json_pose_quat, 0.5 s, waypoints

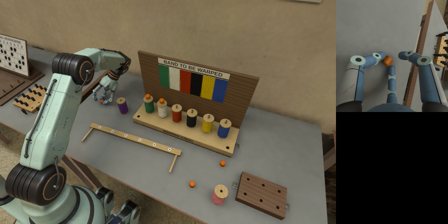R 442 200 28, -55 37 -74, 19 93 32, 34, tips 0 -25 146, 22 13 146, -22 12 147. Base. Camera -62 -487 753, 59 31 -75, 43 -90 -4
{"arm": {"position": [0.442, 0.200, 0.028], "rotation": [0.305, -0.039, -0.933, -0.187], "gripper": 0.034, "thumb": [0.000, -0.025, 0.146], "index": [0.022, 0.013, 0.146], "middle": [-0.022, 0.012, 0.147]}, "base": [0.000, 0.000, 0.000]}

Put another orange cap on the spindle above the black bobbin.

{"arm": {"position": [0.447, 0.196, 0.025], "rotation": [0.447, -0.028, -0.851, -0.275], "gripper": 0.035}}
